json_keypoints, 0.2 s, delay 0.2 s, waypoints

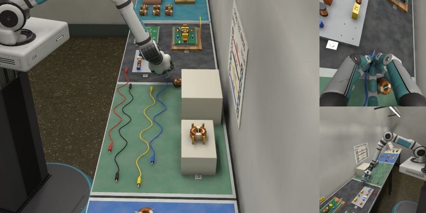R 533 404 56, 1 70 -72, 95 -23 -21, 12, tips 0 -14 147, 13 -4 147, 8 11 146, -8 13 147, -14 -5 147. Base. Camera 1148 -1272 1037, -30 78 -55, 94 35 -1
{"arm": {"points": [531.4, 320.6, 141.6, 517.5, 408.2, 59.2, 548.3, 400.7, 52.4], "thumb": [0.0, -14.0, 146.7], "index": [12.8, -4.4, 146.8], "middle": [7.8, 11.0, 146.2], "ring": [-8.5, 12.6, 147.2], "little": [-14.3, -5.3, 147.3]}, "base": [0.0, 0.0, 0.000]}

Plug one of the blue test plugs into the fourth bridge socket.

{"arm": {"points": [520.8, 236.4, 156.7, 537.4, 324.6, 75.4, 563.3, 307.5, 68.4], "thumb": [0.0, -13.9, 146.8], "index": [13.1, -4.7, 147.1], "middle": [8.1, 11.7, 146.6], "ring": [-8.7, 11.4, 147.0], "little": [-13.4, -4.2, 147.0]}, "base": [-0.6, 0.1, 0.000]}
